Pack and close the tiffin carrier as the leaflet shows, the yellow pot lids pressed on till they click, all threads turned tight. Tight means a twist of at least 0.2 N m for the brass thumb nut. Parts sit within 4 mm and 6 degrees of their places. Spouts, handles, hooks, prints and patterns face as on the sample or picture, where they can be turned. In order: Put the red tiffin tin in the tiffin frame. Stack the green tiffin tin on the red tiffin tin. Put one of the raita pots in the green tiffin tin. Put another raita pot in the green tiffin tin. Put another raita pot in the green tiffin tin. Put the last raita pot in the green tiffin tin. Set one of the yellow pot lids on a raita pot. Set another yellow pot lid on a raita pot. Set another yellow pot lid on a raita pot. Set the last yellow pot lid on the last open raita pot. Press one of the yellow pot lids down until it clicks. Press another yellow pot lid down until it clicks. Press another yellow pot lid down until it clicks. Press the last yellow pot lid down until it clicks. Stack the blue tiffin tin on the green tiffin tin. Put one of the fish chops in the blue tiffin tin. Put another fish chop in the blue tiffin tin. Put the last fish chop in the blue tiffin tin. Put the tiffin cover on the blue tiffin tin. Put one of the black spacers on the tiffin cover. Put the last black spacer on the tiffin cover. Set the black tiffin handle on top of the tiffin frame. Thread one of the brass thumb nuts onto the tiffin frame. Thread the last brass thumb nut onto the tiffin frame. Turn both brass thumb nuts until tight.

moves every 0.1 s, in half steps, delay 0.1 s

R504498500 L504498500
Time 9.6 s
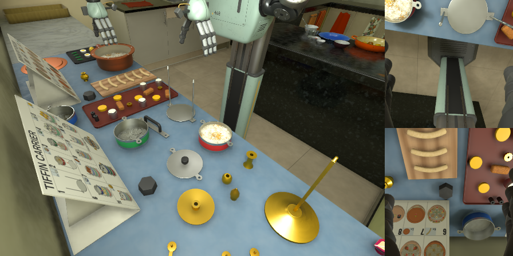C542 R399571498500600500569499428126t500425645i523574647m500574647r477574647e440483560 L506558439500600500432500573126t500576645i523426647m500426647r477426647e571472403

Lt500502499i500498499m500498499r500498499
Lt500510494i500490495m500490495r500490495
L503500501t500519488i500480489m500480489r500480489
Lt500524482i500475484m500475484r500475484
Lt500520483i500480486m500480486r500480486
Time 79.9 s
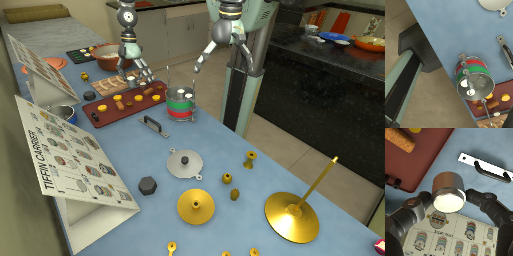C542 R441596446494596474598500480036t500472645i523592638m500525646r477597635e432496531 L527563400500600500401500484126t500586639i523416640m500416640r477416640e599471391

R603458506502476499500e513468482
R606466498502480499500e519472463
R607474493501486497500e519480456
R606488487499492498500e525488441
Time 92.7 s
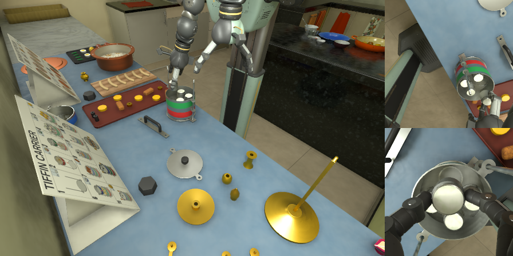C542 R484602446474597500501500600035t500472645i523591638m500525647r477593637e462488488 L527563400500600500401500484126t500586639i523416640m500416640r477416640e599471391

R500506504
hold
hold
hold
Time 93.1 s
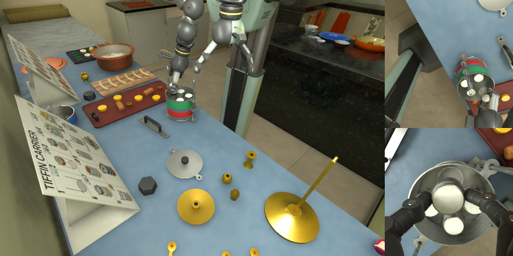C542 R484605446474597500501501600035t500472645i523591638m500525647r477593637e462490487 L528563400500600500401500484126t500585639i523416640m500416640r477416640e599471391

hold
R500498504
hold
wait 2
R497510504
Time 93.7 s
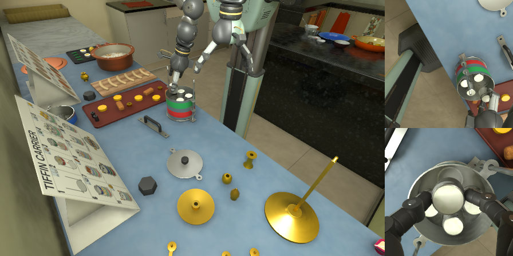C542 R484605447474597500501501600035t500472645i523591638m500525647r477593637e462490487 L528563400500600500401500484126t500585639i523416640m500416640r477416640e599471391

R493524504
R491540505
R491548505
R496540505
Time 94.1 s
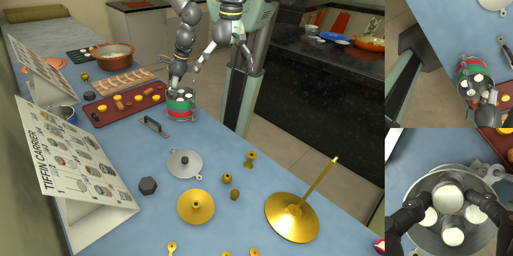C542 R483612447474597500501500600035t500472645i523591638m500525647r477593637e461494486 L528563400500600500401500484126t500585639i523416640m500416640r477416640e599471391

R499528503
R502518504
R502512504
hold
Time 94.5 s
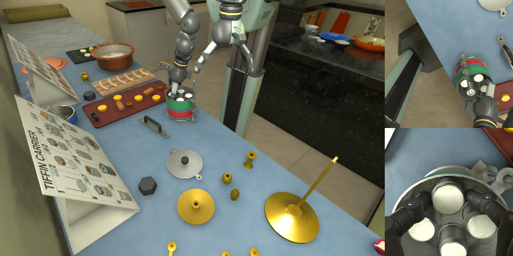C542 R483618447474597500501501600035t500472645i523591638m500525647r477593637e461499485 L528563400500600500401500484126t500586639i523416640m500416640r477416640e599471391

hold
hold
Rt500502500m500497500
Rt500499500m500499500
Rm500501500
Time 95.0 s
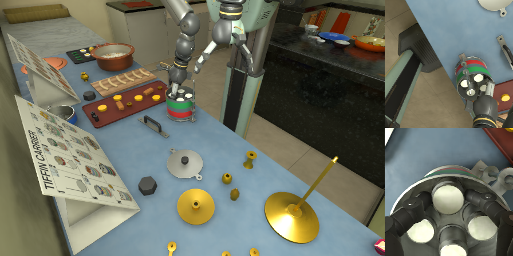C542 R483618447474597500501501600036t500472645i523591638m500526647r477593637e461500485 L528563400500600500401500484126t500586639i523416640m500416640r477416640e599471391

Rt500499500
Rt500499500m500501500
Rt500499500m500501500
Rt500497500m500502500
Rt500498500
Ri500505497m500503500r500504497
Ri500508494r500507495
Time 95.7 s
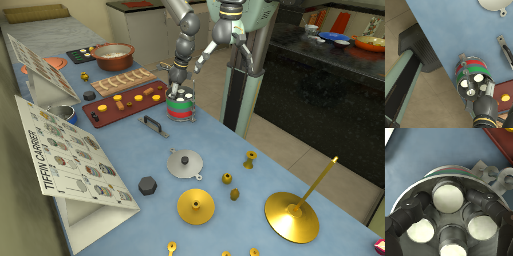C542 R483618447474597500501501600042t500469645i523592638m500528647r477593637e461500485 L528563400500600500401500484126t500585639i523416640m500416640r477416640e599471391

Ri500509493r500508494
Ri500506495
hold
Ri500501499
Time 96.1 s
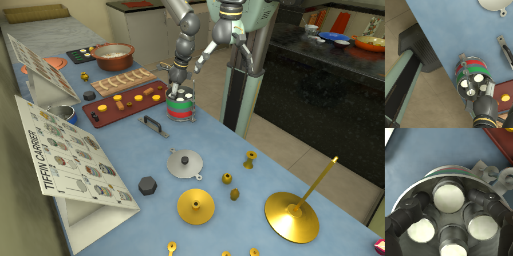C542 R483618447474597500501501600043t500469645i523600631m500530647r477601631e461500485 L528563400500600500401500484126t500586639i523416640m500416640r477416640e599471391

hold
R499496503
R499488503
R500472504
R502454504r500501499
R501434502i500501499r500502498
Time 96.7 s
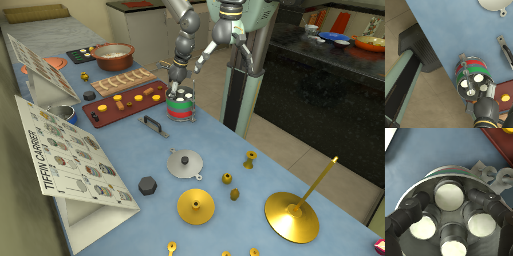C542 R482616447474597500501501600044t500469645i523601631m500530647r477600631e461498485 L528563400500600500401500484126t500586639i523416640m500416640r477416640e599471391

R499414503e499436523
R499400503i500502498r500503497
R497396504
R488410511
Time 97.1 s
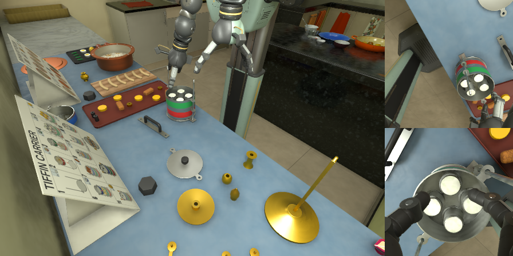C542 R482598447474597499501501600044t500469645i523601630m500530647r477600632e460485490 L528563400500600500401500484126t500585639i523416640m500416640r477416640e599471391

R475428518500498500500r500504497
R456450528500496500500
R439474539502494499500r500503497
R427498546502494499500r500501499
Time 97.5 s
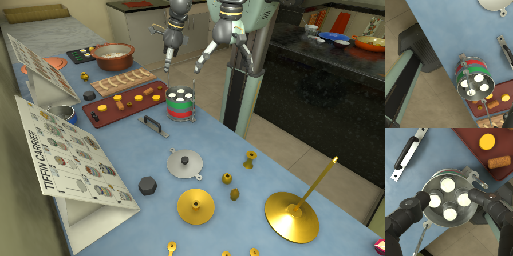C542 R477582450474597499500501600044t500469645i523603629m500530647r477602630e457474501 L528563400500600500401500484126t500585639i523416640m500416640r477416640e599471391

R420520549500494500500e454506558
R419538552498494501500
R424550549500494500500
R427560546501494502500
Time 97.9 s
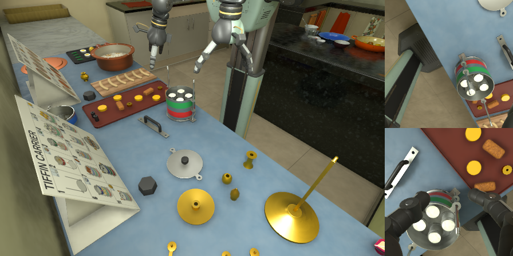C542 R460585460475597498495501600044t500469645i523603629m500530647r477603629e446475514 L527563400500600500401500484126t500586639i523416640m500416640r477416640e599471391

R432568543e452562546
R437574540498496501500e449586550
R443580537500494500500e456588546
R452584533501492502500e466588538
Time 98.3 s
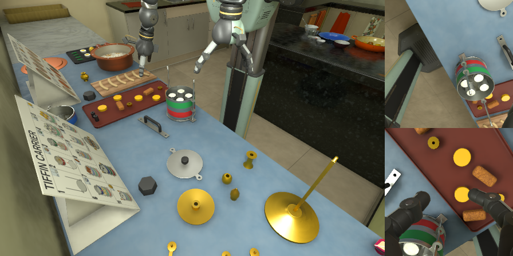C542 R445600469475597497491501600044t500469645i523603629m500530647r477603629e436489525 L528563400500600500401500484126t500585639i523416640m500416640r477416640e599471391

R462586527499494503500e477584528
R473580521498496501500e485574519
R484570513e490570515
R495550507500498500500e496550505
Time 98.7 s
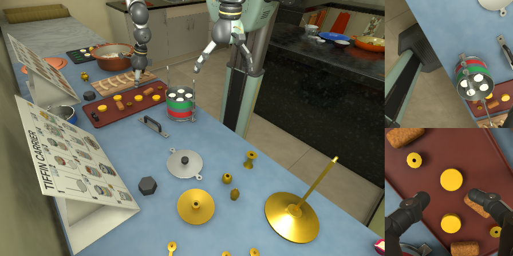C542 R435619474475597496487500599044t500469645i523603629m500530647r477603629e430506532 L527563400500600500401500484126t500586639i523416640m500416640r477416640e599471391

R500532504
R501516502
hold
hold
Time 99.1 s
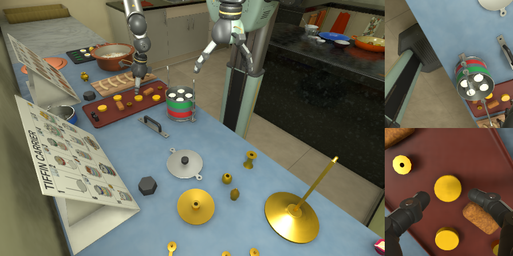C542 R434627475475597496486500599044t500469645i523603629m500530647r477603629e430514533 L527563400500600500401500484126t500585639i523416640m500416640r477416640e599471391

R501498502
hold
R501504502t500497500m500503500
R502516499498500501500t500496500m500504500
R502530499t500496500
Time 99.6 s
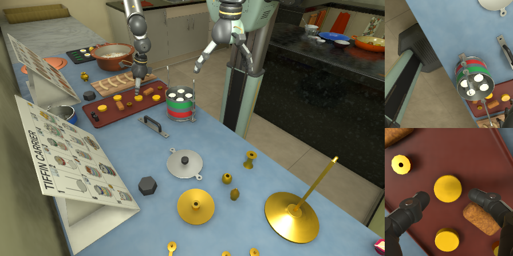C542 R434628475475597496486500599046t500468645i523603629m500531647r477603629e430514533 L527563400500600500401500484126t500585639i523416640m500416640r477416640e599471391

R500542500
R503540501
R503528501
R501514502
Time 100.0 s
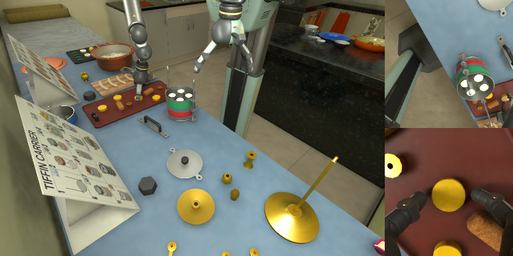C542 R435637475474597496486501599051t500465645i523603629m500534647r477603629e430519531 L527563400500600500401500484126t500586639i523416640m500416640r477416640e599471391

hold
R502502504
hold
hold
Rt500503500m500497500
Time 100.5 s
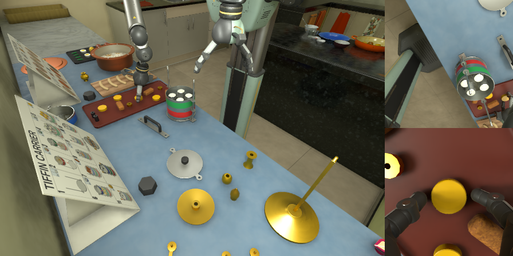C542 R434638474474596496486501599051t500465645i523603629m500533646r477603629e431521530 L527563400500600500401500484126t500586639i523416640m500416640r477416640e599471391

Rt500507500m500493500
Rt500510500m500490500
Rt500501500m500498500
R501502502t500505499i500496503m500493499r500496504
Rt500504499i500494505m500493499r500494505
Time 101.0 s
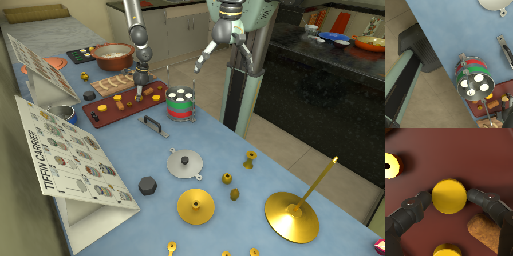C542 R435638475474596496486501599040t500471645i523603629m500529646r477603629e431521530 L528563400500600500401500484126t500586639i523416640m500416640r477416640e599471391

R501498502i500494505r500494505
R502488504i500494504r500494505
R501472502t500504499i500494505r500494505
R502452499i500494504m500496499r500494504
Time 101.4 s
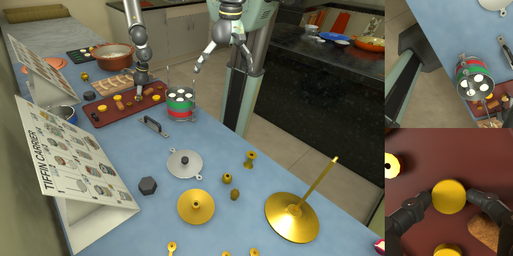C542 R435637475474597496486501599038t500471645i523596634m500527646r477597634e430520531 L527563400500600500401500484126t500585639i523416640m500416640r477416640e599471391

R508430489500502500500t500503500r500499501
R514412475500506500500i500497502
R521404462500508500500r500500499e510446468
R528406455501508502500r500501499e517444455
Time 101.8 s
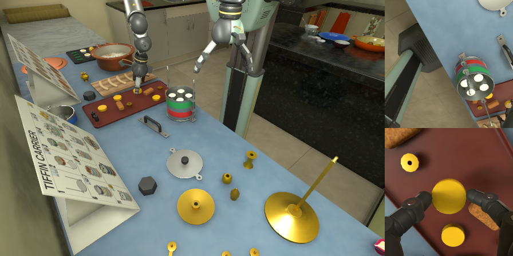C542 R436623472474596496488501599038t500471645i523591638m500527646r477594636e430512531 L527563400500600500401500484126t500586639i523416640m500416640r477416640e599471391

R535410450501508502500
R543416448502508499500r500498501e527444445
R550418449502508499500t500505499m500494499e539430436
R557424449500508500500t500504499m500495499e551418434
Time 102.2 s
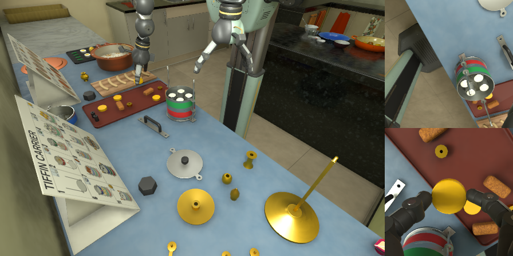C542 R443603461474596498494501600038t500471645i523590638m500527646r477594636e434500521 L527563400500600500401500484126t500585639i523416640m500416640r477416640e599471391

R567430451500508500500e562416433
R574438456500508500500e561432440
R585450459500508500500e566444440
R591468467500508500500e564464441
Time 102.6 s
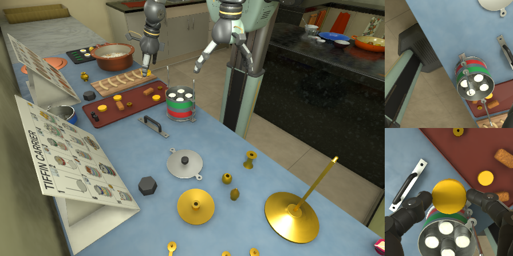C542 R457588450473596499500501600038t500472645i523590638m500527646r477591638e447482507 L528563400500600500401500484126t500586639i523416640m500416640r477416640e599471391

R590490477500508500500e552490445
R585514489499508498500e550498449
R571540496499506498500e546508451
R554564503500506500500e534532453
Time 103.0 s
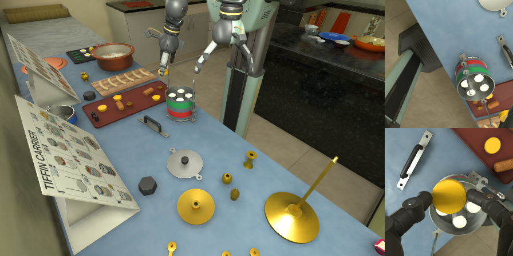C542 R477586444473596501506501600038t500472645i523590638m500527646r477591638e460477495 L528563400500600500401500484126t500585639i523416640m500416640r477416640e599471391

R540574506500506500500
R521568505
R509552504e495552482
R503534505
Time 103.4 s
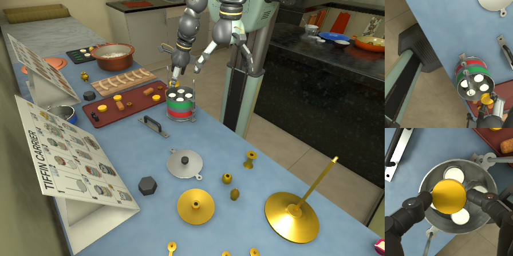C542 R486601444473596502510500599038t500472645i523590638m500527646r477591638e466486486 L528563400500600500401500484126t500586639i523416640m500416640r477416640e599471391

R500518504
hold
R502500504
hold
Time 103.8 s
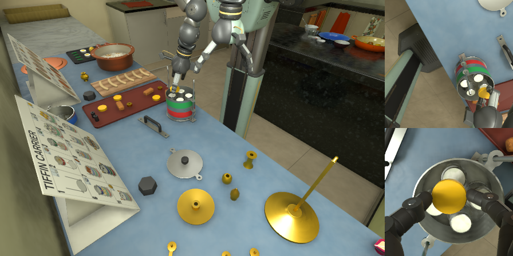C542 R486606445473596502510501599038t500472645i523590638m500527646r477591638e465491485 L527563400500600500401500484126t500585639i523416640m500416640r477416640e599471391

hold
R492504506
R486512512
R485522515
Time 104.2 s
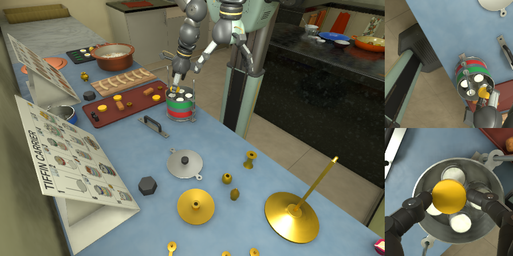C542 R485606445473596502510501600038t500472645i523590638m500527646r477591638e464491485 L528563400500600500401500484126t500586639i523416640m500416640r477416640e599471391

R484528513
R490526510
R498520505
R501514502
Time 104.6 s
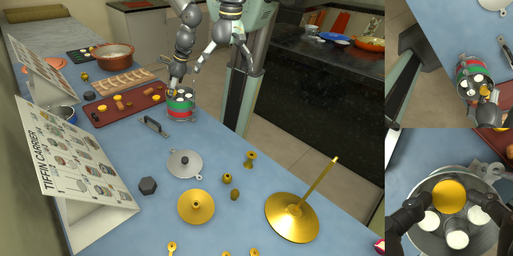C542 R482612447473596502510501600038t500472645i523590638m500527646r477591638e462495485 L527563400500600500401500484126t500585639i523416640m500416640r477416640e599471391

R501510502
hold
hold
hold
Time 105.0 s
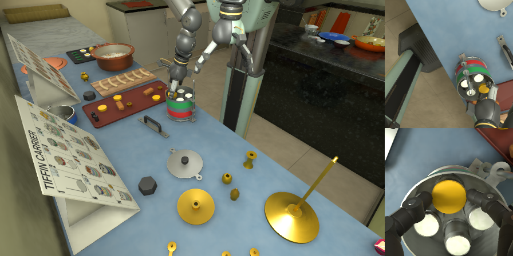C542 R483614447473596502510501600038t500472645i523590638m500527646r477591638e462497485 L528563400500600500401500484126t500586639i523416640m500416640r477416640e599471391

Rt500502500m500497500
Rt500499500m500499500
Rm500501500
Rt500499500
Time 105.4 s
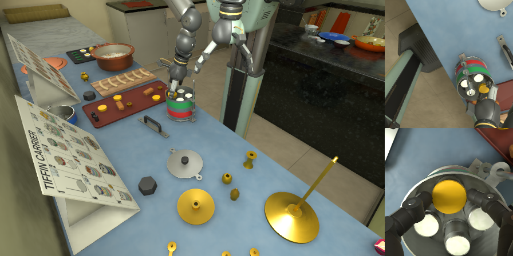C542 R483614447473596502510501600039t500471645i523590638m500528647r477591638e462497485 L528563400500600500401500484126t500585639i523416640m500416640r477416640e599471391

Rt500499500m500501500
Rt500498500m500501500
Rt500497500m500502500
Ri500501500r500501500
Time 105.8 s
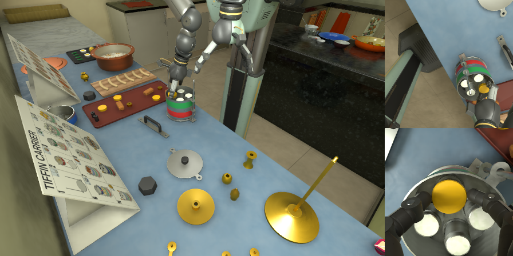C542 R483614447473596502510501600041t500470645i523590638m500529647r477591638e462497485 L528563400500600500401500484126t500585639i523416640m500416640r477416640e599471391

Ri500506496r500506496
Ri500509494r500509494
Ri500509493r500509493
Ri500507494
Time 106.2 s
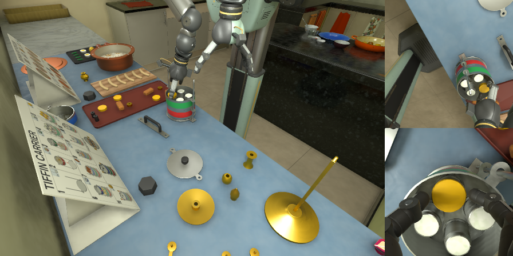C542 R483614447473596502510501600045t500468645i523596634m500531647r477597634e462497485 L528563400500600500401500484126t500586639i523416640m500416640r477416640e599471391

Rr500504497
Ri500502498
Ri500504497
R499494503r500501499
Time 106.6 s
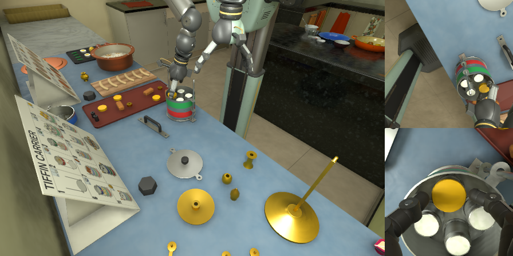C542 R483614447473596502510501600045t500468645i523599632m500531647r477601630e462497485 L528563400500600500401500484126t500585639i523416640m500416640r477416640e599471391

R499486503i500503497r500502498
R500470504i500501499
R500450504
R499428503500502500500
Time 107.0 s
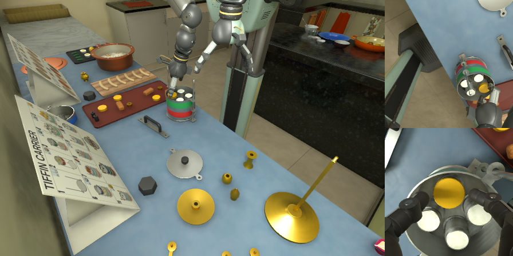C542 R482610447473596502510501600045t500468645i523603629m500531647r477601631e462495485 L528563400500600500401500484126t500585639i523416640m500416640r477416640e599471391

R496414502
R481412499499504498500e495440532
R460424497499508498500
R431442498500514500500
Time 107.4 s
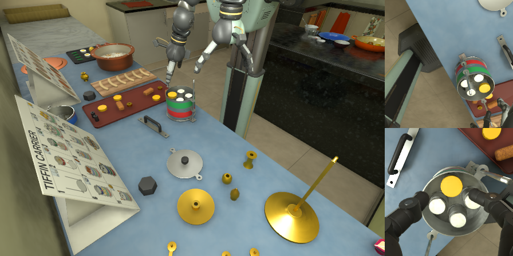C542 R480592446474596502512501599045t500468645i523603629m500531647r477601631e461483491 L528563400500600500401500484126t500586639i523416640m500416640r477416640e599471391

R408462501502518499500
R396480508501520497500
R390498515499522498500
R391512524500522500500
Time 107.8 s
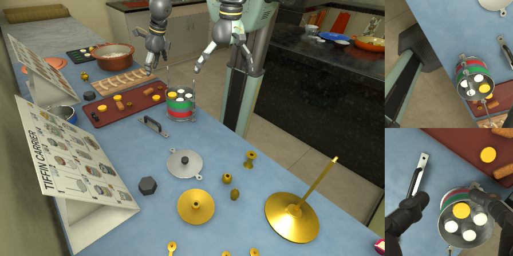C542 R460585447476597506526500597045t500468645i523603629m500531647r477601631e454478501 L527563400500600500401500484126t500585639i523416640m500416640r477416640e599471391

R394522531500520500500
R402530536498520501500
R404538542498520501500e469528528
R409546546501522502500e474530523
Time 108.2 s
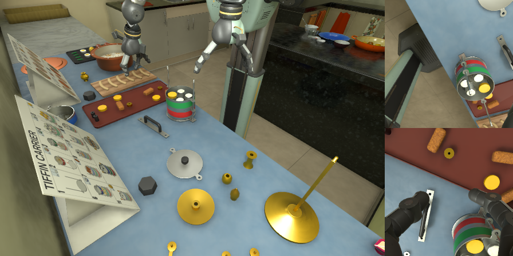C542 R437591453478597510541500591045t500468645i523603629m500531647r477601631e445483509 L528563400500600500401500484126t500585639i523416640m500416640r477416640e599471391

R414552548501522502500e472540524
R421558551501520502500e466560529
R429564554501520502500e469562530
R439572555499520503500e472566528
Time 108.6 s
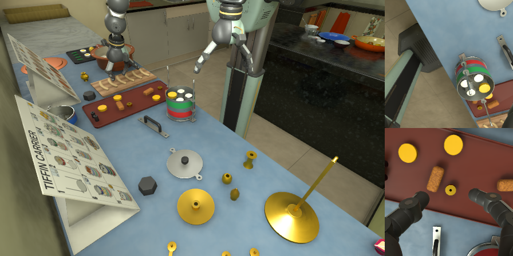C542 R418603463479597514555500583045t500468645i523603629m500531647r477601631e439492515 L528563400500600500401500484126t500585639i523416640m500416640r477416640e599471391

R449576550499520503500e476574524
R462576543501516502500
R477570530500510500500e492562506
R489554517e496554502 Le494502501
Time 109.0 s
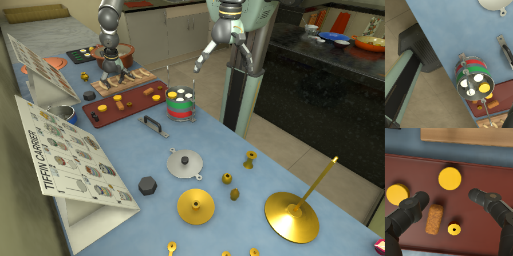C542 R408620473481597517566500575045t500468645i523603629m500531647r477601631e434507520 L527563400500600500401500484126t500586639i523416640m500416640r477416640e599471391

R498536508499502503500e498536496
R501518502
R503506501500500500500
hold
